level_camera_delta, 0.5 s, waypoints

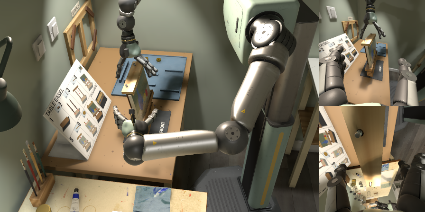R -139 931 1281, 8 96 -27, 98 -13 -17, 126, tips 0 -74 146, 23 99 132, 0 73 147, -23 101 131. L -112 893 985, -5 15 99, 100 1 5, 126, tips 0 76 145, 23 -74 147, 0 -74 147, -23 -74 147. Base. Camera 1249, -2 66 75, 100 3 0

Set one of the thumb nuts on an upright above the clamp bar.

R492451509500500500474t500515500i500504497m500483500r500502499 L500500501500500500500 B500499500
